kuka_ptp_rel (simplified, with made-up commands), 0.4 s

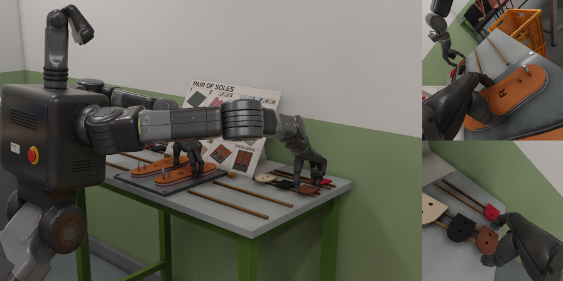R joints 112 59 -121 79 82 -40 32, 615 -428 31, 0 0 -100, 100 -8 0, 72, tips 15 4 124, 23 90 125, 6 90 125, -10 40 66, -21 39 59. L joints 95 22 -96 95 100 -47 -23, 455 -64 32, 3 -1 -100, 0 100 -1, 79, tips 15 1 125, 24 -91 126, 6 -95 125, -11 -43 56, -22 -42 51. Torso joints 217. Base. Camera -690 -1274 582, 70 67 -26, 69 -72 -1

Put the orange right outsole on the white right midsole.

R: PTP_REL {A1 -1.24, A2 -0.18, A3 0.01, A4 -0.29, A5 -0.68, A6 1.09, A7 0.57}
R: GRIP(60.7)
R: SET_thumb({thumb_x 0.0, thumb_y 6.0, thumb_z 0.0})
R: SET_index({index_x 0.0, index_y -5.1, index_z 0.0})
R: SET_middle({middle_x 0.0, middle_y -5.1, middle_z 0.0})
L: PTP_REL {A1 0.82, A2 0.13, A3 0.67, A4 0.27, A5 0.60, A6 -0.88, A7 0.32}
L: GRIP(84.5)
L: SET_thumb({thumb_x 0.0, thumb_y 2.7, thumb_z -0.1})
L: SET_index({index_x 0.1, index_y -2.4, index_z -0.2})
L: SET_middle({middle_x 0.0, middle_y -0.2, middle_z 0.5})
L: SET_ring({ring_x 0.6, ring_y 1.6, ring_z 5.2})
L: SET_little({little_x 0.3, little_y 1.5, little_z 4.0})
